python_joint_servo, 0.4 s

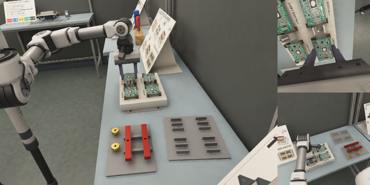R joints -95 94 81 110 83 97 72, 599 295 63, 0 1 -100, -100 -3 0, 51. Torso joints 584. Base. Camera 625 -538 474, 1 86 -52, 99 -6 -8
arm.servo_j([-1.652, 1.648, 1.412, 1.923, 1.450, 1.691, 1.260])
arm.gripper.move(0.051)
torso.move(0.584)
base.move(0.000, 0.000, 0.000)

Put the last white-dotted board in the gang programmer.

arm.servo_j([-1.654, 1.637, 1.427, 1.928, 1.466, 1.680, 1.259])
arm.gripper.move(0.043)
